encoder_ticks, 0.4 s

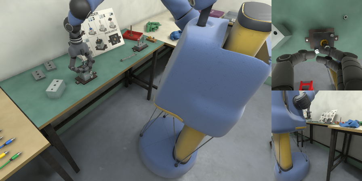R joints 134 -8 -114 101 -51 37 -52, 587 273 889, 0 0 -100, -27 -96 0, 3, tips 0 -14 159, 15 14 160, -15 8 160. Torso joints 444. Base. Camera -19 752 1420, 33 -64 -69, -87 -49 4
3574,1962,747,3201,1472,2464,1456,3,0,-14,159,15,14,160,-15,8,160,444,0,0,2048

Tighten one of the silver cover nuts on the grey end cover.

3542,1969,782,3189,1413,2448,1726,0,0,-2,152,15,2,155,-15,2,155,443,0,0,2048
